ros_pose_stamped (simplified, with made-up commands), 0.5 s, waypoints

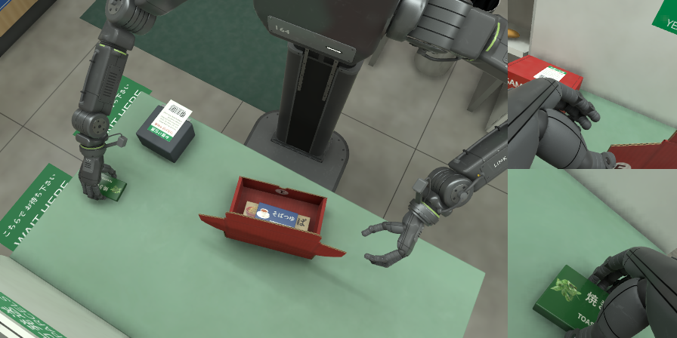R 521 -392 13, 2 17 -98, 100 8 4, 54, tips 13 7 105, 17 74 105, 3 73 105, -11 73 102, -23 72 92. L 424 287 232, 40 -76 -51, -88 -47 1, 36, tips 13 -15 105, 18 -64 106, 4 -64 105, -10 -64 102, -23 -66 92. Base. Camera 682 130 1080, -34 -15 -93, -43 90 1
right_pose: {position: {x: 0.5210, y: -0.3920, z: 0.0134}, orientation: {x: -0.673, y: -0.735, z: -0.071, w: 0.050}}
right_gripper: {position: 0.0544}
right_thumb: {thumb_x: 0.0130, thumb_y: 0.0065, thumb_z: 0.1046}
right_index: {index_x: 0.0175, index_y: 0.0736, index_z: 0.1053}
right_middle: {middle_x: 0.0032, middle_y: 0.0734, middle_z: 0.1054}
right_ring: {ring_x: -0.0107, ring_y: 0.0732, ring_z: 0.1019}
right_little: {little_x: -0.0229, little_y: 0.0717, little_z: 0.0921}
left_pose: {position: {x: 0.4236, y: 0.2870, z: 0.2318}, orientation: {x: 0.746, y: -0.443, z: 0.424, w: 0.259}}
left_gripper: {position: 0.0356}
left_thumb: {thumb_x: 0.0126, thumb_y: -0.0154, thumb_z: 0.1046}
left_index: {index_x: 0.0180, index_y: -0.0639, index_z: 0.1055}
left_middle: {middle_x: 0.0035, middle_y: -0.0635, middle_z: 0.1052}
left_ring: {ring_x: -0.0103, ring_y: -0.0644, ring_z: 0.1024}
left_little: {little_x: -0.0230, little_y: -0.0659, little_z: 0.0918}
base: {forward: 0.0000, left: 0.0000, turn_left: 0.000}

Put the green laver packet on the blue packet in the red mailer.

right_pose: {position: {x: 0.5189, y: -0.3875, z: 0.0384}, orientation: {x: -0.672, y: -0.735, z: -0.066, w: 0.053}}
right_gripper: {position: 0.0373}
right_thumb: {thumb_x: 0.0131, thumb_y: 0.0254, thumb_z: 0.1026}
right_index: {index_x: 0.0175, index_y: 0.0634, index_z: 0.1055}
right_middle: {middle_x: 0.0032, middle_y: 0.0663, middle_z: 0.1045}
right_ring: {ring_x: -0.0106, ring_y: 0.0709, ring_z: 0.1024}
right_little: {little_x: -0.0220, little_y: 0.0706, little_z: 0.0921}
left_pose: {position: {x: 0.4238, y: 0.2873, z: 0.2317}, orientation: {x: 0.746, y: -0.443, z: 0.424, w: 0.259}}
left_gripper: {position: 0.0351}
left_thumb: {thumb_x: 0.0127, thumb_y: -0.0151, thumb_z: 0.1046}
left_index: {index_x: 0.0181, index_y: -0.0638, index_z: 0.1055}
left_middle: {middle_x: 0.0035, middle_y: -0.0635, middle_z: 0.1053}
left_ring: {ring_x: -0.0104, ring_y: -0.0651, ring_z: 0.1023}
left_little: {little_x: -0.0229, little_y: -0.0657, little_z: 0.0918}
base: {forward: 0.0001, left: -0.0001, turn_left: 0.000}
